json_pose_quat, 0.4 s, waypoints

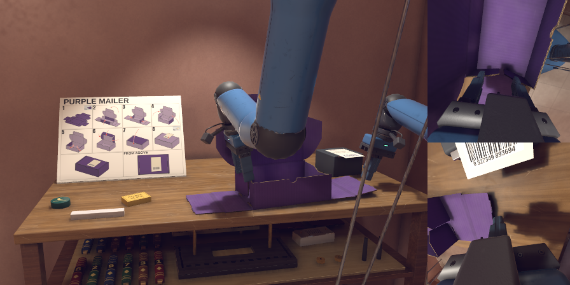R 473 -266 40, 12 26 -96, -3 -96 -27, 0. L 500 135 80, 3 -22 -97, -100 6 -5, 61. Base. Camera -426 531 380, 93 -31 -21, -31 -95 0
{"right": {"position": [0.473, -0.266, 0.040], "rotation": [0.133, -0.989, 0.021, -0.057], "gripper": 0.000}, "left": {"position": [0.500, 0.135, 0.080], "rotation": [0.065, 0.678, -0.727, 0.093], "gripper": 0.061}, "base": [0.000, 0.000, 0.000]}

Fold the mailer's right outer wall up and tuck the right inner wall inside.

{"right": {"position": [0.476, -0.262, 0.016], "rotation": [0.169, -0.984, 0.018, -0.057]}, "left": {"position": [0.499, 0.137, 0.067], "rotation": [0.058, 0.678, -0.728, 0.086], "gripper": 0.062}}
